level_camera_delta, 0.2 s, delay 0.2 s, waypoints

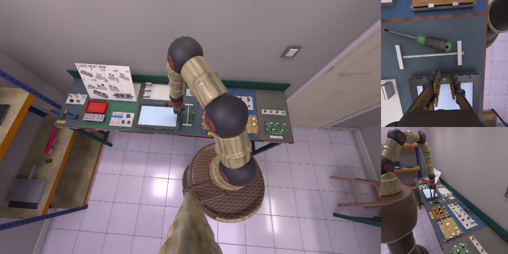R -80 1013 478, 0 100 -1, -10 0 -100, 22. Base. Camera 1053, 0 93 36, 100 0 0

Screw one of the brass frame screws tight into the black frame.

R498500506500390500500 B500499500
